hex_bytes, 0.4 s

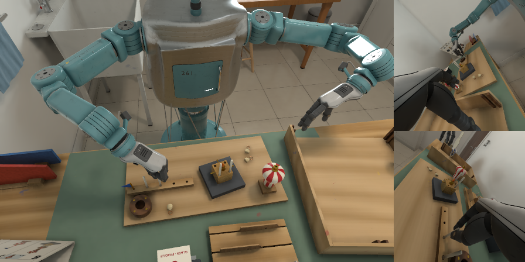R -116 586 333, 4 100 -1, 93 -5 -36, 0, tips 15 38 124, 16 55 125, 6 43 73. L 363 535 496, -23 97 -12, 84 26 47, 96, tips 15 12 123, 21 -106 124, 4 -106 125. Base. Camera 668, -1 76 65, 100 1 0

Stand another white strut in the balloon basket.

86E8B55BA800800800FFE7FF8118067FE7F38058008017DE800800800800800800000800800800800800800800800800800800800
